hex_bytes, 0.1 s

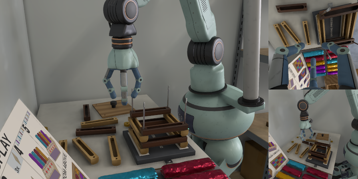R -33 242 685, 1 100 2, 90 -1 -43, 55, tips 0 -36 147, 31 18 147, -31 18 147. Base. Camera 444, 0 31 95, 100 0 0

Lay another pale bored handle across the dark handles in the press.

7F77B49198157FA6A19BC800800800800800800800800800800800800
